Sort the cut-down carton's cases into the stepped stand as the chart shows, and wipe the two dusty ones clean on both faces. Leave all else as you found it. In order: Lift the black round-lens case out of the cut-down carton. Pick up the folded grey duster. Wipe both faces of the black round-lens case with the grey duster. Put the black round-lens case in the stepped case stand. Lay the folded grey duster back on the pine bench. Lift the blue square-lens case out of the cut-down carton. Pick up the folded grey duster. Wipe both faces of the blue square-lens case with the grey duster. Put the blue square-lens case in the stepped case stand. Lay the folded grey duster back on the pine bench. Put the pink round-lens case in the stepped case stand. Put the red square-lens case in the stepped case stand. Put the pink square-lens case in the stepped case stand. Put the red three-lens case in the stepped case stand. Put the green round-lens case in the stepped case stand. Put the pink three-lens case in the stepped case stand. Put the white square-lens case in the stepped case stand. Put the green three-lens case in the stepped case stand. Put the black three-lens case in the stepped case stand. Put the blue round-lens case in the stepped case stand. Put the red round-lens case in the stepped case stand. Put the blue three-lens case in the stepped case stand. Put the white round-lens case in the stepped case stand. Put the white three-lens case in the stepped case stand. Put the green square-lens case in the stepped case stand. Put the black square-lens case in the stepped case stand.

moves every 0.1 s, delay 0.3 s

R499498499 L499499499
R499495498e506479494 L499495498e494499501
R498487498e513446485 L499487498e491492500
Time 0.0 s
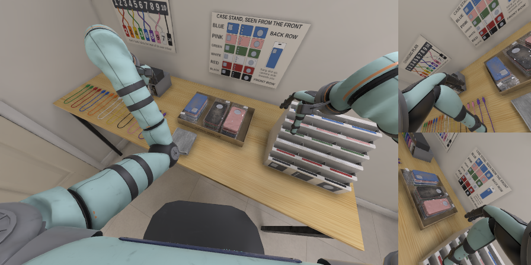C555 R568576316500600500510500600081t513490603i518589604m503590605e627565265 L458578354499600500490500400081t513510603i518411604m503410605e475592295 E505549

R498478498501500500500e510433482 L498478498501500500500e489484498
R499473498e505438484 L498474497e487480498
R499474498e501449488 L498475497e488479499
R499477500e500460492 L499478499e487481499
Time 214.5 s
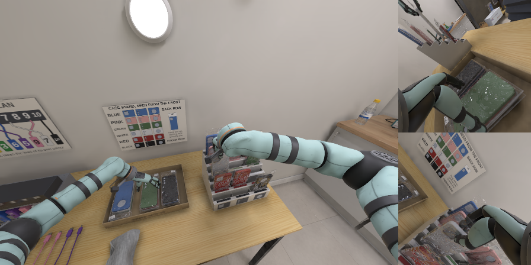C535 R522597348512598514476490597006t513527604i520545605m505546605e594559297 L438654349502600501402502478081t513511603i518412605m503410605e392597278 E506532

R500503503 L500504499
R499503501500500501500 L500503499
R497502499500498501500 L501502499
R494501498500497500500 L501501499
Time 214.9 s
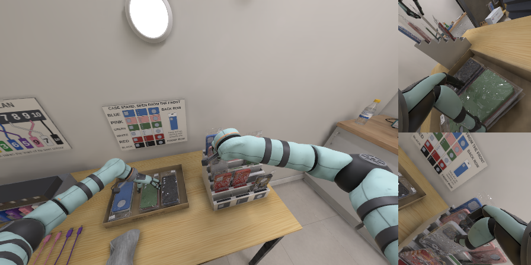C535 R522602351513598514481489598006t512527604i520545605m505546605e592563298 L438657349502600500403502478081t513511603i518412605m503410605e394598278 E506532

R495500498500497500500 L501500499
R498500498 L501500499
R505506498500498503500
R512512499499498506500 L501499499
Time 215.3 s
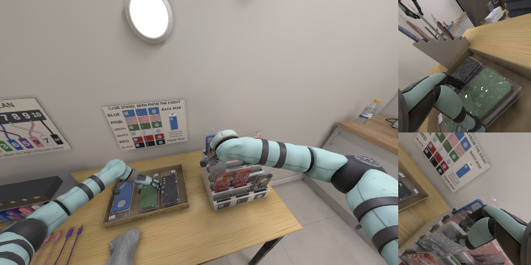C535 R520603351512598513479489597006t512527604i520545605m505546605e591564298 L438658349502600500403502478081t513511603i518412605m503410605e394599278 E506532

R516516500499499507500 L501500499
R516519500498500508500
R511517500499500506500
R505512500500500503500
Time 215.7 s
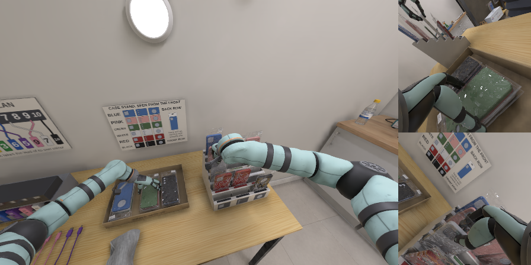C535 R523608351505599513477489597006t512527604i520545606m505546605e596569295 L438659349502600500403502478081t513511603i518412605m503410605e395599278 E506532

R502506499
hold
hold
hold
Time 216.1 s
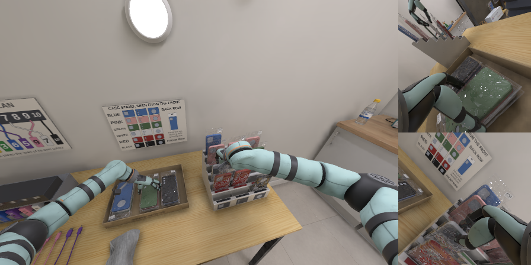C535 R526614351499599511477489597006t512527604i520545605m505546605e599573292 L438659349502600500403502478081t513511603i518412605m503410605e394600278 E506532

Rt502510497i499495498m500496498 Lt500498501i500503501m500503500
Rt501503499i500498499m500499499 Lt500493502i500509501m500509500
Rt500499500i500501500m500501500 Lt500489501i500512500m500512500
Rt500499500i500501500m500501500 Lt500495501i500502500m500501500
Rt500498500i500502500m500502500 Lt500494502i500498499m500496500
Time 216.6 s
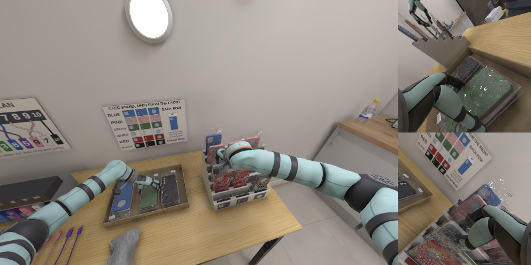C535 R526614351499599511477489597007t513526604i521546605m506546605e599573292 L438659349502600500403502478081t513509604i518415606m503414605e395600278 E506532

Rt500498500i500502500m500503500 Lt500492503i500499500m500497500
Rt500495500i499507500m500507500 Lt500494502i500502501m500501500
Rt500490500i500513500m500512500 Lt500494501i500505501m500504500
Rt500486500i499516500m500516500
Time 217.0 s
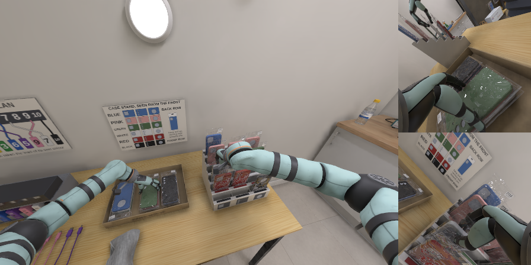C535 R526614351499599511477489597012t512524604i521548606m506549605e599573292 L438659349502600500403502478079t513506604i518415605m503414605e395599278 E506532

Rt500488500i500515500m500514500 Li500506501
Rt500494500 Lt501492501m500504500
hold
Rt501497500
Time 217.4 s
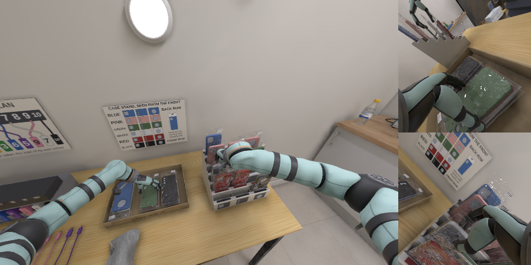C535 R526615351499599511477489597039t512513605i520564606m506565606e599573292 L438659349502600500403502478078t513507604i518416605m503416605e394599278 E506532

R501498498500500500500t501496500 Lt500490502i500506501
Lt500488502i500507501m500504501
Rt500495500
Lt500486502i499508501m500505500
R500497497t500495499
R500496497t500494499
R500495498
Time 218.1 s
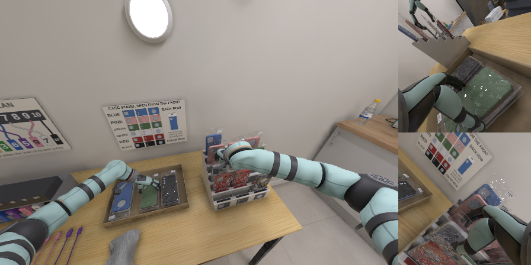C535 R526615351499599511478489597044t513511605i520568606m506568605e599573292 L438659349502600500403501478076t513506604i518417605m503416605e394599278 E506532

R501494498
R501491497t500493500
R501487497t500493500
R500479497
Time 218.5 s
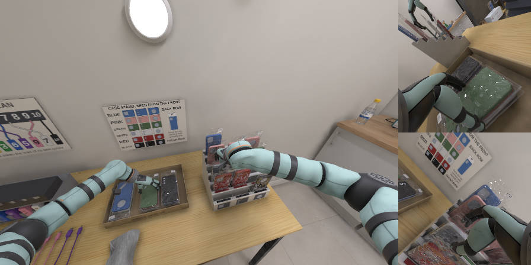C535 R526613351499599511478489597045t513511604i520568606m506568605e599572292 L438659349501600500403501478076t513506604i518417605m503417605e394599278 E506532

R500472499t500497500
R500467500t500502500 L500498499
R499466500499501501500t500504500 L500495499
R493470500497505502500t500505500 L501491499
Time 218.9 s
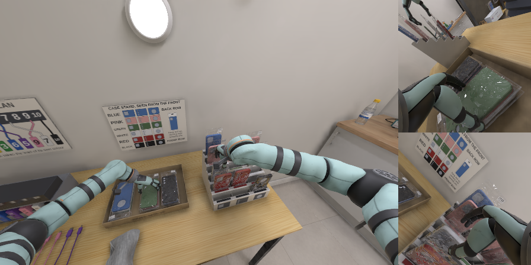C535 R525605351499599511477489597051t513505604i520569606m506568605e600568293 L438659349501600500403501478076t512506604i517417605m503417605e394599278 E506532

R487477501495509504500 L501485498501500499500
R484485501494511505500 L503477497503502499500
R482492502494512505500 L507472496505505500500
R482495502494512505500 L511474494508509501500
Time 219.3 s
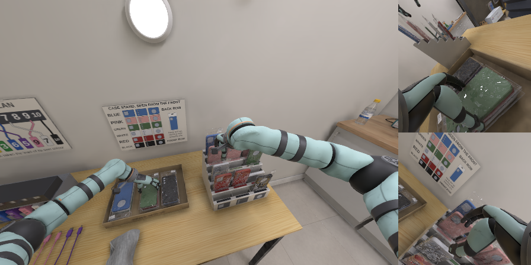C535 R523594351498600508483491598047t513509604i520569606m506568605e598561295 L438657349502600500403502478076t512505604i517417605m503417605e394599278 E506532

R483496502493512505500 L514480493511512500500
R483497502493511506500 L517483492512513500500
R482498502492510506500 L517483491513513500500
R483499502491509506500 L516483491513513500500
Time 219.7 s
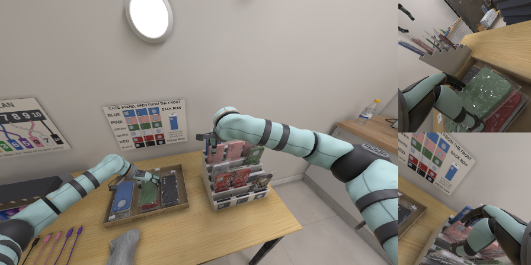C535 R514591353489599498504503600046t513510604i520569606m506568605e586556300 L443646347502599512401504490076t512505604i517417605m503417605e390595276 E506532

R483501502490509506500 L515483491512513500500
R483502503490509505500 L516483492513513500500
R484503503490508505500 L516484492513513500500
R484504502490508506500 L516484492512513500500
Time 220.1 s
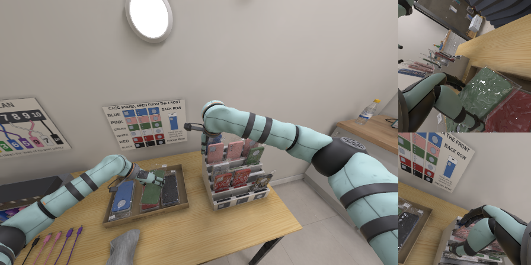C535 R505591354479597486517518597046t513510604i520569606m506568605e577554303 L450638344506595531401503511076t512505604i517417605m503417605e388595273 E506532

R485504502489508506500 L516483492512513500500
R485505502489507506500 L516483492513513500500
R485505502489507506500 L515484492513512500500
R485505502489507506500 L515484492513512500500
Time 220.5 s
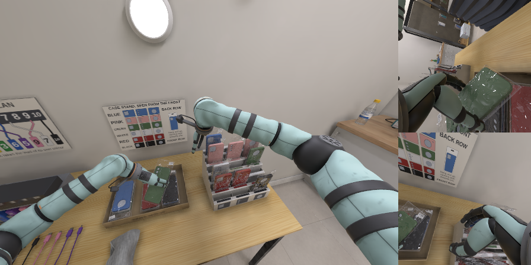C535 R497593355469591473527536589046t513510604i520569606m506568605e567554304 L457632342513587547405498531076t512505604i517417605m503417605e388596272 E506532

R485505502490506505500 L515484492513513500500
R487505501491505505500 L515485493512512501500e505505501
R490504501492505504500 L513487494510511501500e505505502
R494503500495504503500 L510490495507508500500
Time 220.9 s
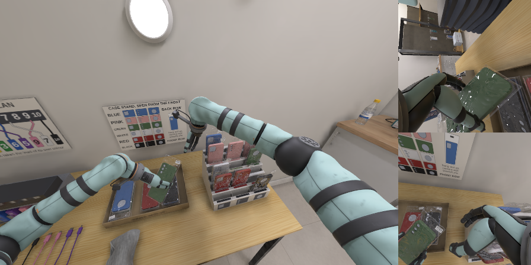C535 R490596357458582461532553578046t513510604i520569606m506568605e556555304 L463625339523576560413490547076t512505604i517417605m503417605e388597271 E506532

R497501499498502502500 L506493496504504499500
R499499499 L503496498502502500500
R500498498500500500500 Lt501488502i500508502
R501498498
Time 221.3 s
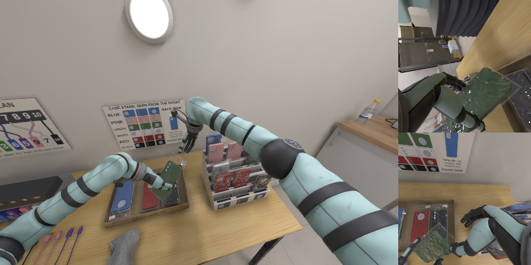C535 R486598357452576456533562571046t513510604i520569606m506568605e550556303 L468621338531570565419483556076t512505604i517417605m503417605e389598271 E506532

hold
R501499498t500503500i500497500m500497500
R500502496500501500500t500505500i500495500m500495500
R498507493499501499500t500505500i500495500m500495500
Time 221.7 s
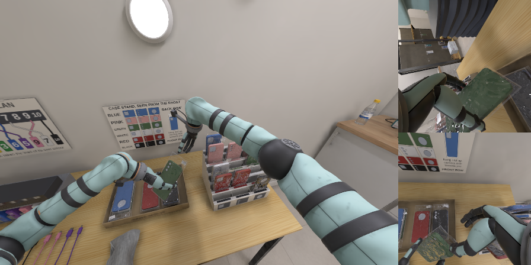C535 R486598357452576456533562571046t513510604i520569606m506568605e549556303 L468621338531569565419483557076t513505604i518417606m503417605e389598272 E506532

R494512488t500504500i500494500m500494500
R490516485499501500500t500504500i500494500m500495500
R488518484i500494500m500494500
R488518485t500504500i500494500m500494500
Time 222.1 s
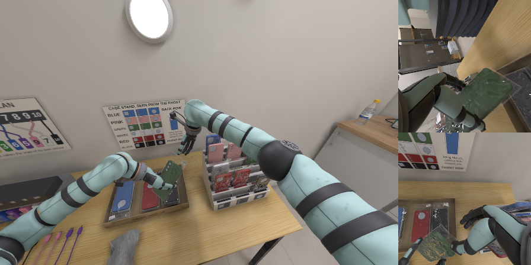C535 R484602355453576456534562570035t513515604i520563606m506563605e549558303 L468621338531569565419483557076t513505604i518417606m503417605e389598271 E506532

R491513488i500494500m500494500
R494508491t499504500i500494500m500494500
R498503495t499504500i500494500m500494500
Rt500504500i500494499m500494499
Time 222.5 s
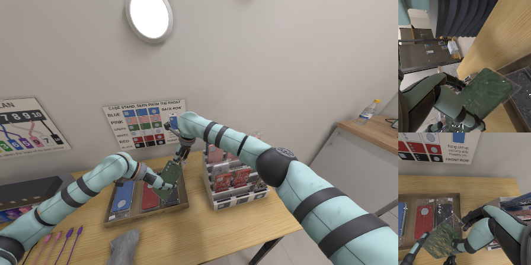C535 R478609349452576456535563570024t513519604i520555606m506555606e549563303 L468621338531569565419483557076t513505604i518417606m503417605e389598272 E506532

Rt500504500i500493499m500494499
Rt500504500i500494500m500495500
Rt500505500m500495500
Rt500499500m500495500
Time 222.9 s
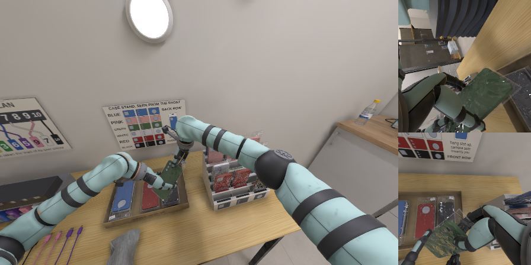C535 R478611348452576456535563570012t513523604i520548605m506548605e548564302 L468621338531569565419483556076t513505604i518417606m503417605e389598272 E506532

Rt500504499i499498499m500499499
Rt501510497i498496498m499498498
Rt501515496i498495498m499497497
Rt501513496
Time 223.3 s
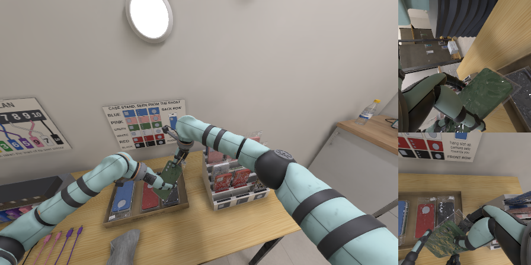C535 R478611348452576456535563570009t513523605i520544606m506544606e548564302 L468621338531569565419483557076t513505605i518417606m503417605e389598272 E506532

Ri499493498m500494498 Lt499491502i500506501m500504501
Ri499493497 Lt500497500i500502500m500501500
Rm499494497 Lt500501500i500499500m500499500
Li500498500m500498500
